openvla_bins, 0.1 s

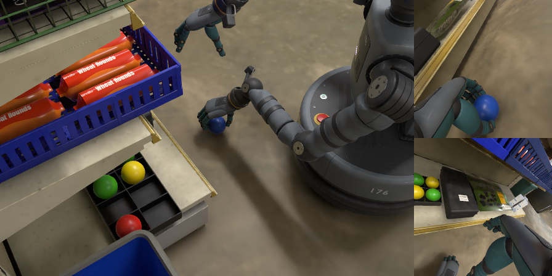R -18 -236 1168, 1 61 79, -98 -15 13, 96, tips 15 -12 123, 21 106 124, 4 106 125, -13 107 122, -28 104 102. L 34 -53 1451, 1 61 79, 98 15 -13, 55, tips 16 -13 125, 21 -83 126, 4 -83 125, -13 -79 122, -27 -81 109. Camera 1160, -1 -61 -79

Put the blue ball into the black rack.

128 128 128 128 128 128 255 128 128 128 128 128 128 128 128 128 128 128 128 128 128 128 128 126 125 127 129 129 106 128 127 128 128 130 127 128 130 128 128 129 128 128 129 128
